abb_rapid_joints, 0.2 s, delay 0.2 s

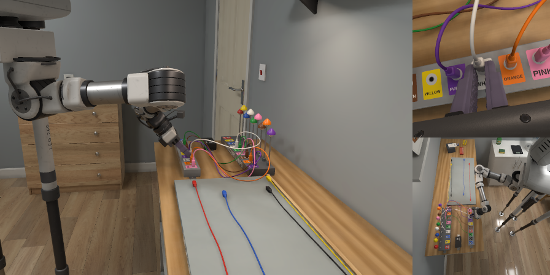R joints 5 98 -107 131 -135 85 112, 564 355 59, 61 25 -75, 38 -93 0, 11. Torso joints 640. Base. Camera 837 -734 442, -18 95 -28, 98 19 3
MoveAbsJ [4.8,98.4,-107.1,131.3,-135.0,85.2,112.5], vmax, fine, tool0;
g_MoveTo 10.7;
Set_torso [640.3];
Set_base [0.0,0.0,0.0];

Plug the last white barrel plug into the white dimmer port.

MoveAbsJ [4.0,97.3,-109.1,130.1,-136.0,84.4,113.2], vmax, fine, tool0;
g_MoveTo 0.0;
Set_base [0.0,0.1,0.0];
